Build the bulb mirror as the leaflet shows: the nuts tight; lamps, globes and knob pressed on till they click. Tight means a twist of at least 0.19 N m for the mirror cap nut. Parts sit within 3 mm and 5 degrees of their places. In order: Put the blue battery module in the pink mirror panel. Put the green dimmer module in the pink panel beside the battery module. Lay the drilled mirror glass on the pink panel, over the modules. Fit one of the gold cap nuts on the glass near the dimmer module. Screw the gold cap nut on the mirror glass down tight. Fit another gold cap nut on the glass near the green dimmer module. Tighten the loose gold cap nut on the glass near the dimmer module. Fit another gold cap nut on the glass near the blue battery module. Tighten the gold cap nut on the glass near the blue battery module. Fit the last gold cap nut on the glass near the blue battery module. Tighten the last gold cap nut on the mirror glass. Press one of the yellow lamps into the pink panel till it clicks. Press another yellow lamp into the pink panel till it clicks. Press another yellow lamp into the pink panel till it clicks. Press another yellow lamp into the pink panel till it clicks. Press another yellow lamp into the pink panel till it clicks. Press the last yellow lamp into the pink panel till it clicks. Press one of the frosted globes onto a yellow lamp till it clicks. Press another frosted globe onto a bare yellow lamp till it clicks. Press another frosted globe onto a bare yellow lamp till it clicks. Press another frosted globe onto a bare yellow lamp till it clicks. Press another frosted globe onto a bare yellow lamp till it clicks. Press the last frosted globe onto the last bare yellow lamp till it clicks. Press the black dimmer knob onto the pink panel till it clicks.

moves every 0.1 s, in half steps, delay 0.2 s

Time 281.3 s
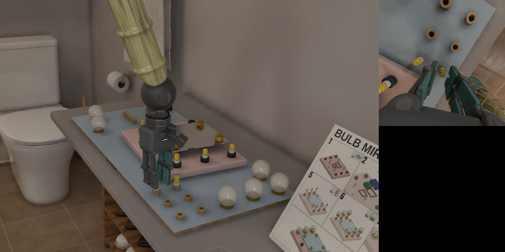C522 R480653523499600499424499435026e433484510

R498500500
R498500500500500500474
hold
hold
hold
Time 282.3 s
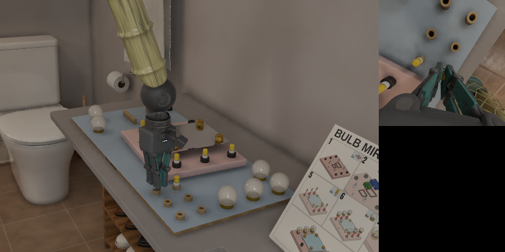C522 R480651523499600499424499435007e433484510

R503430555500500500500
R503452582
R503478598
R503492606
R504500610
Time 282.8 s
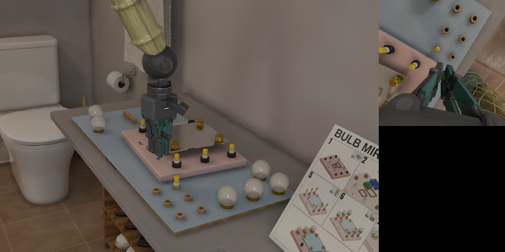C522 R480634540500600499424499436007e420475516

R504500610
R503500608
R504500610e500518560
R504500610e501520557
R503500608
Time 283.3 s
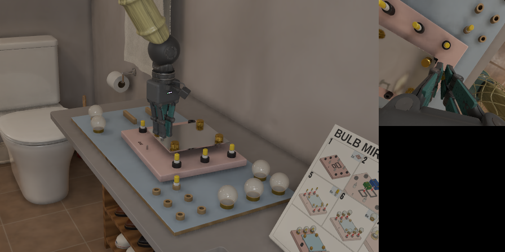C522 R481634566500600498424499436007e420478532

R504500610
R501500609
R503500608
R503500608
R504502604
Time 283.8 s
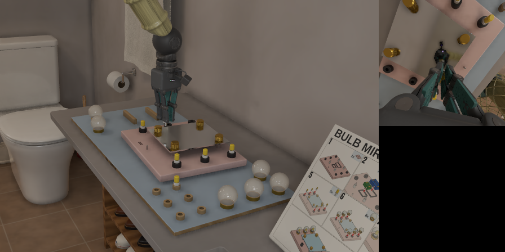C522 R482635598500600499424499435007e418486554

R503506598e500534551
R502520578
R502534551
R502538526
R500534508
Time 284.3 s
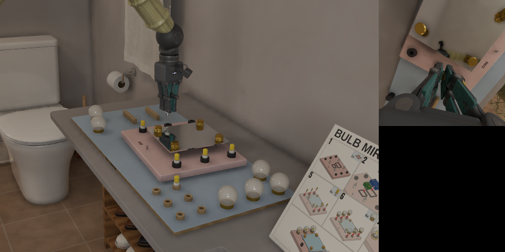C522 R483639621500600499424499435007e418495568

R500520500
hold
hold
hold
hold
hold
